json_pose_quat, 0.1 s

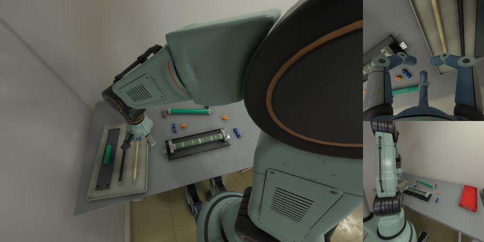R 313 285 115, 0 1 -100, 86 51 1, 32, tips 0 -24 133, 21 12 132, -21 12 133. Base. Head -14 56. Camera 51 193 591, 54 -14 -83, -24 -97 0
{"arm": {"position": [0.313, 0.285, 0.115], "rotation": [0.003, -0.496, -0.868, -0.006], "gripper": 0.032, "thumb": [0.000, -0.024, 0.133], "index": [0.021, 0.012, 0.132], "middle": [-0.021, 0.012, 0.133]}, "base": [0.000, 0.000, 0.000], "head": [-0.245, 0.978]}

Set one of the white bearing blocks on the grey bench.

{"arm": {"position": [0.313, 0.255, 0.121], "rotation": [0.002, -0.567, -0.824, -0.001]}}
